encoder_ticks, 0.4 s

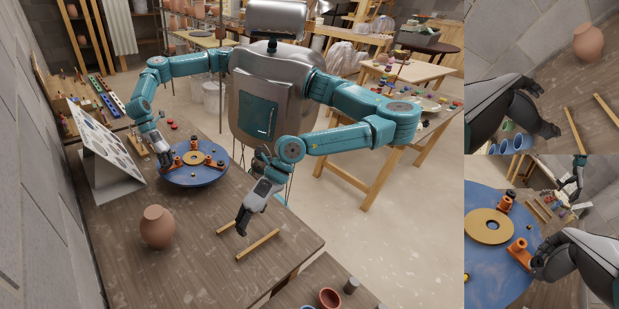R joints 93 36 -96 80 114 -54 -49, 544 -124 121, 0 -2 -100, 13 99 -2, 24, tips 14 26 125, 24 65 125, 7 65 125. L joints 112 60 -112 107 63 -54 58, 557 301 171, -1 -1 -100, -100 0 1, 78, tips 15 0 124, 24 -93 125, 6 -93 125. Torso joints 293. Base. Camera 910 509 706, -61 -50 -61, -65 76 3
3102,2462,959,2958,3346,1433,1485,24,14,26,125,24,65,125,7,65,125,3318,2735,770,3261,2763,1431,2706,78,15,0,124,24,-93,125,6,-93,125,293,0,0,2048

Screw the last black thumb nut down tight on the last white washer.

3229,2507,771,3162,3005,1647,2181,7,16,42,121,23,57,124,6,58,123,3319,2735,771,3262,2764,1430,2705,78,15,0,124,24,-94,125,6,-93,125,292,0,0,2048
